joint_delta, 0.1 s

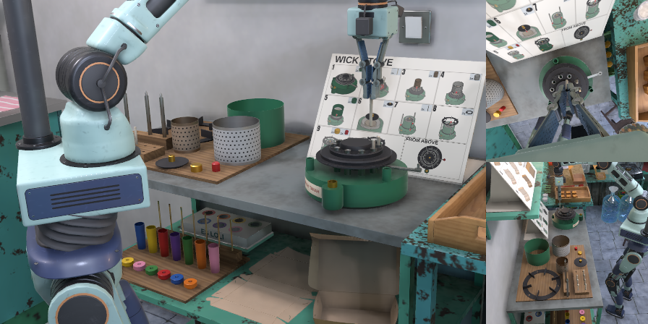R joints -12 45 -6 60 5 75 -30, 648 94 1095, 0 0 -100, 59 -81 0, 6. Torso joints 427. Base. Camera -43 -1182 1408, 27 91 -31, 95 -30 -5

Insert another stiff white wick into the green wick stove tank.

R508511500478500510494494 B500500500
